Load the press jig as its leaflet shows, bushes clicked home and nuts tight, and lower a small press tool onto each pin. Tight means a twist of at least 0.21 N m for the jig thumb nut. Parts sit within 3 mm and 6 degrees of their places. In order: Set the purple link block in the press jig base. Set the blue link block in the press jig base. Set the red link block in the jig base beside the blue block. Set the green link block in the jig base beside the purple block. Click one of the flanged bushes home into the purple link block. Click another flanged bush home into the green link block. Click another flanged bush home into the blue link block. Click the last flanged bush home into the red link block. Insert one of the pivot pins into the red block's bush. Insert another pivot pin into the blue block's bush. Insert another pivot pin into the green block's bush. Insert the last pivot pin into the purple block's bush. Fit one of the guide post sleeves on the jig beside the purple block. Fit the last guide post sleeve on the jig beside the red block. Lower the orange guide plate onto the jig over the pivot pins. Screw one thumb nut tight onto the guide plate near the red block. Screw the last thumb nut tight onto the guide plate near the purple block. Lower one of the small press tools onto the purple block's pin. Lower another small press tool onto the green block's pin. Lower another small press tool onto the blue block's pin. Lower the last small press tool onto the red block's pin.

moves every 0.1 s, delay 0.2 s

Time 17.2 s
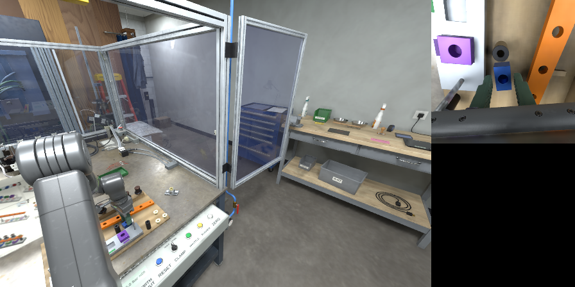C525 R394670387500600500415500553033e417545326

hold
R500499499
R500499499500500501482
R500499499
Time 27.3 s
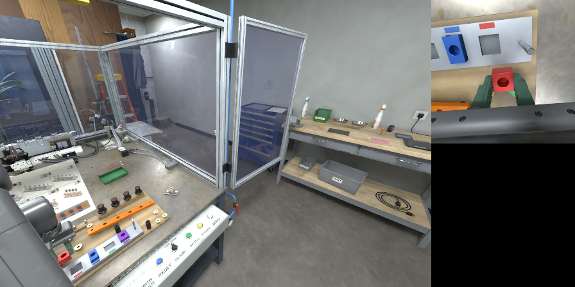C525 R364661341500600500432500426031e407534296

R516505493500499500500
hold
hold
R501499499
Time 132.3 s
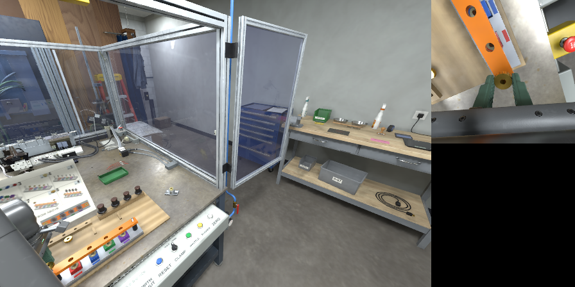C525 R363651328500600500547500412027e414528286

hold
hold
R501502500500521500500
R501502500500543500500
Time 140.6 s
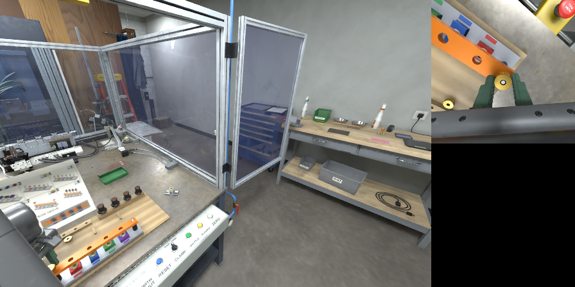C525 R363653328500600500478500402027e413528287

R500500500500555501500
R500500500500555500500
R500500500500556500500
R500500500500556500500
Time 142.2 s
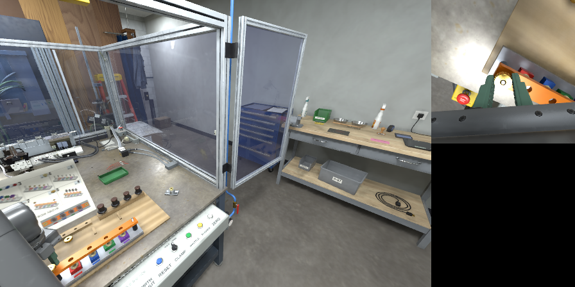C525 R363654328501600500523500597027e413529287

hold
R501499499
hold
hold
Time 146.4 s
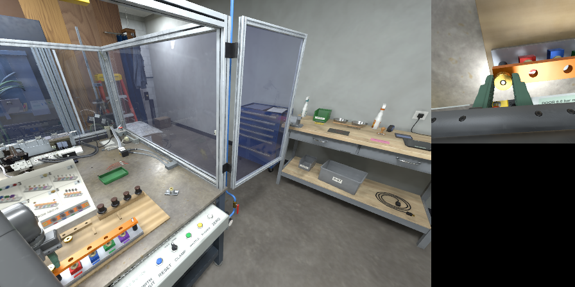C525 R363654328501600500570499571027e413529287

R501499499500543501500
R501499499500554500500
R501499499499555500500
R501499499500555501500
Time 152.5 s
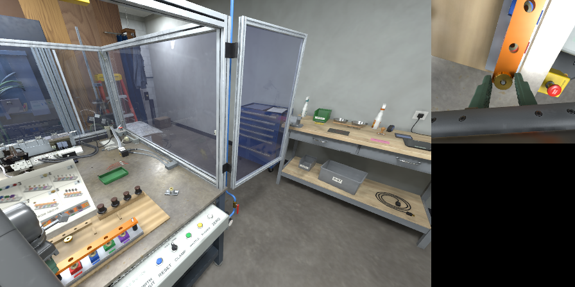C525 R363654328500600500599500489035e413529287

R501499500501445500500
R501500500501448500500
R501500499500467500500
R501499500500488500500
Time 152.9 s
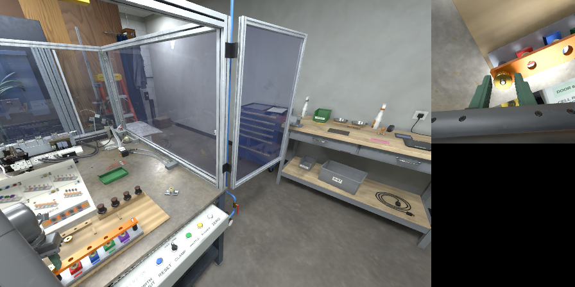C525 R363654328500600500577500563035e413529287

R500499500
R500499500500500500482
hold
hold
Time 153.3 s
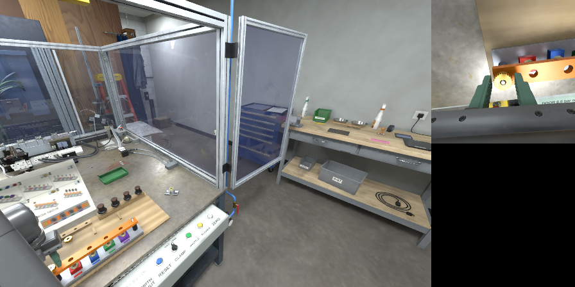C525 R363654328500600500570499572035e412529287

hold
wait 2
R501500499500504501500
R501500499500523501500
R501500499500543500500
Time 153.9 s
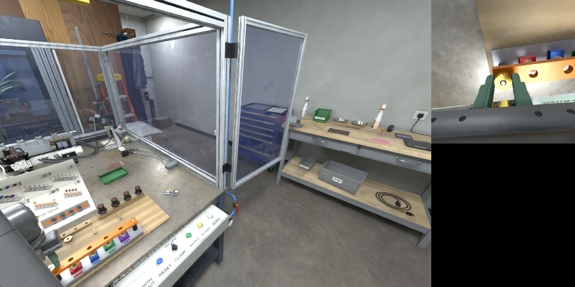C525 R363654328500600500570499571027e413529287

R501500499499553500500
R501500499499555501500
R501500499500556501500
R501500499500556500500
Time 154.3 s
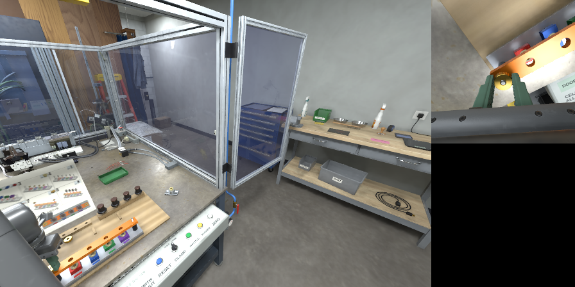C525 R363654328500600500599500517027e413529287

R501500499500555500500
R500500499500555501500
R500500499500556501500
R500500499500556501500
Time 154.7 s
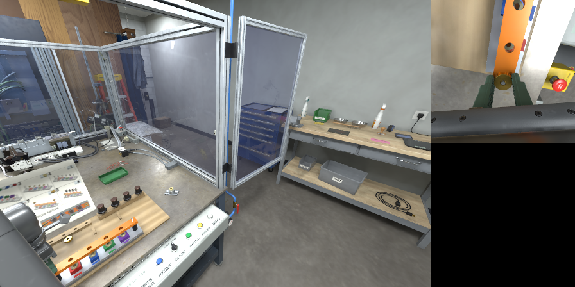C525 R363654328500600500580500439027e413529287

R500500499500555501500
R500500500500555501500
R500499500500556501500
R500500500500556500500
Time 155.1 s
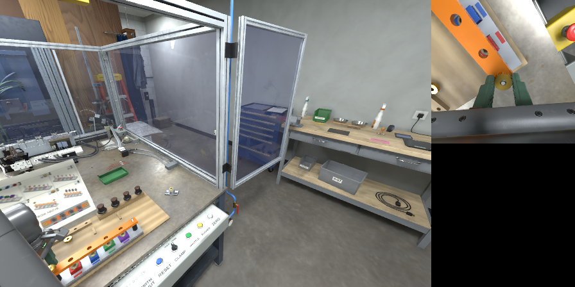C525 R363654328500600500510500400027e413529287

R500500500500555500500
R500500500500555500500
R500500500500555501500
R500500500501556501500
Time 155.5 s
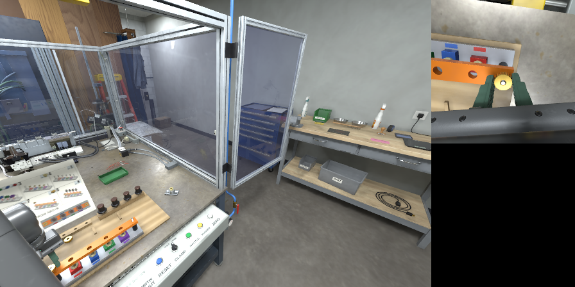C525 R363654328500600500434500425027e413529287

R500500500500556500500
R500500501500555500500
R501500501500555500500
R501500501501556500500
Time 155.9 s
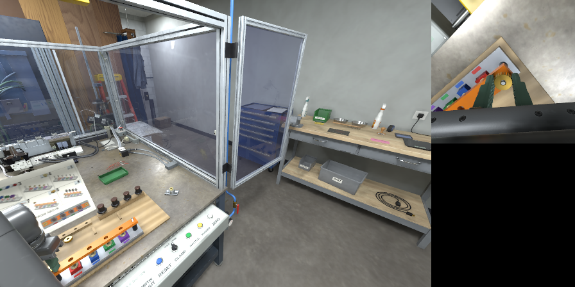C525 R363654328500600500400500497027e412529287

R501500501501556500500
R501499500500555500500
R501499500500555501500
R501500500500556500500
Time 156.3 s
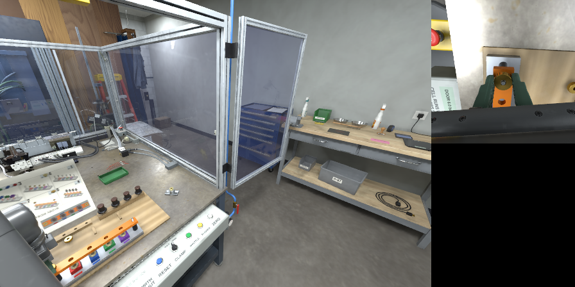C525 R363654328501600500430500571027e412529287

R502500500500556500500
R502500500501552500515
R502499500500533500508
R502499500500513500500
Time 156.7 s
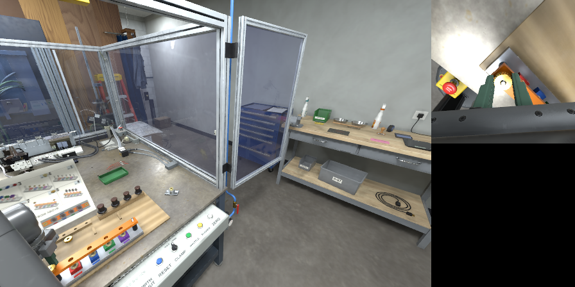C525 R363654328500600500504500600027e412529287

hold
hold
R501500499500500500500
hold
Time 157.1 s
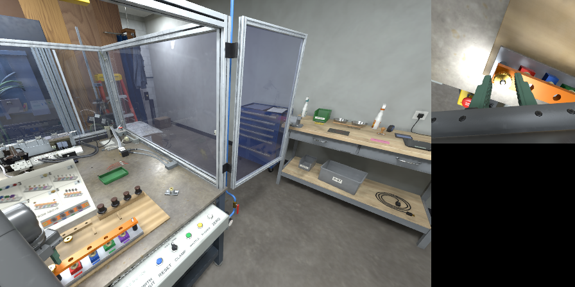C525 R363654328500600500524500597035e413529287

hold
hold
R500499500500477500500
R500499500500454500500
R501499500500445500500
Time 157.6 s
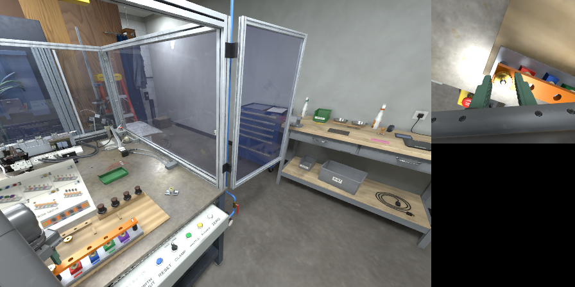C525 R363654328501600500512500599035e412529287

R501499500500445500500
R501499500500445500500
R501500499500444500500
R501500499500444500500
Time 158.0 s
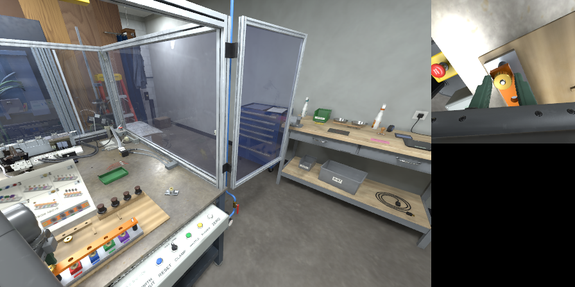C525 R363654328501600501436500577035e412529287

R501499500500444500500
R501499500500444500500
R501499500500445500500
R501499499500445500500
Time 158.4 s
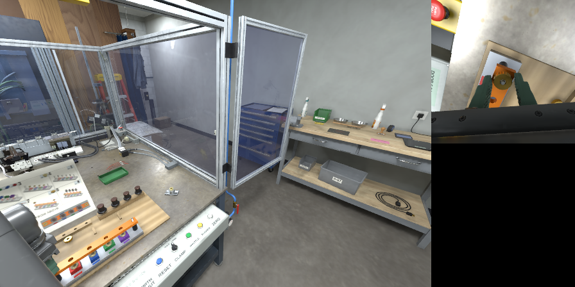C525 R363654328500600501400500505035e413529287

R501499499500444500500
R501500500500444500500
R501500500500445500500
R501499500500445500500
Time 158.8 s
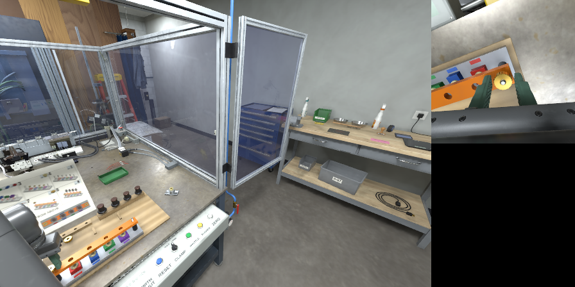C525 R363654328499600501428500430035e413529287

R501499499500444500500
R501499499500444500500
R501500500500445500500
R501499500501445500500
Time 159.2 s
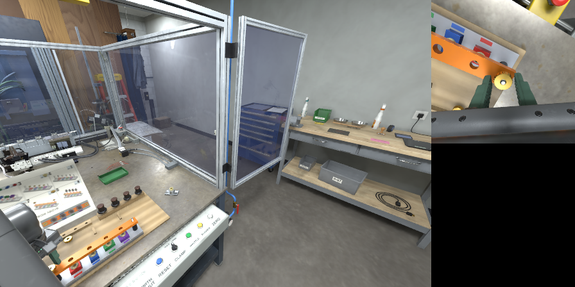C525 R363654328499600500503500400035e413529287

R501499500501444500500
R501499499500444500500
R500500500500445500500
R500500500500445500500
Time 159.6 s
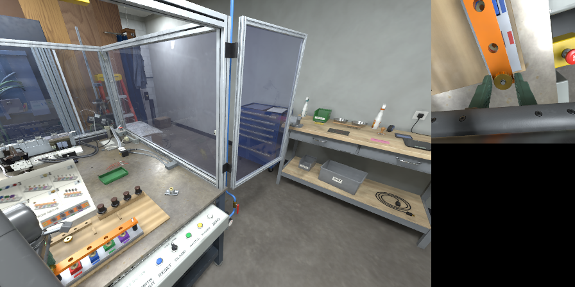C525 R363654328499600500575500434035e413529287

R501499499500444500500
R501499499500444500500
R501499500501444500500
R501500500501444500500
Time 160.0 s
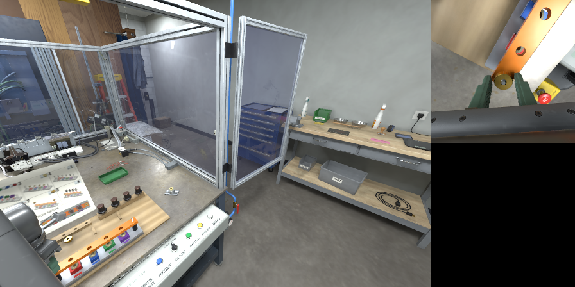C525 R363654328500600499600500510035e413529287

R501500499500448500500
R501499499500468500500
R501499500500488500500
hold
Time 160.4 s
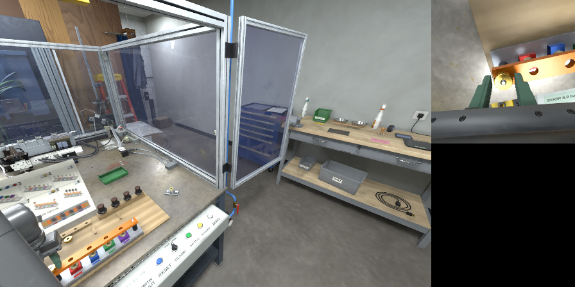C525 R363654328500600500571500571035e412529287

R501500500500500500482
hold
hold
hold
hold
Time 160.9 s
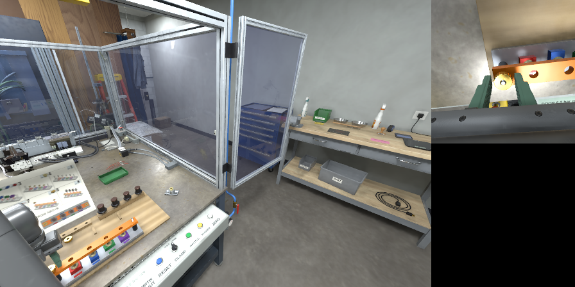C525 R363654328501600500569499572028e412529287

hold
R501499500500504501500
R501499500500523501500
R501499499500544500500
R501499499500554500500
